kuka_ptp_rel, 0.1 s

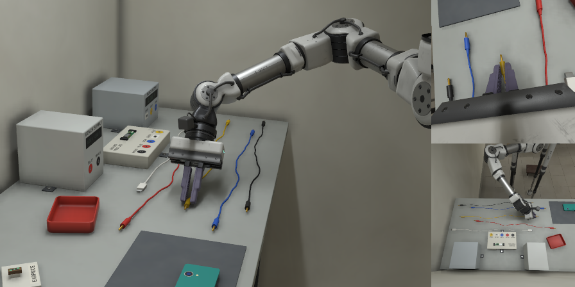R joints 55 98 -109 105 -48 51 -74, 697 90 17, -11 61 -78, 98 19 1, 9. Torso joints 649. Camera 303 1064 524, 31 -89 -34, -93 -35 6

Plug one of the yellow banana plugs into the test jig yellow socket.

PTP_REL {A1 0.23, A2 1.46, A3 1.00, A4 0.06, A5 -0.53, A6 1.03, A7 -0.92}
GRIP(0.0)
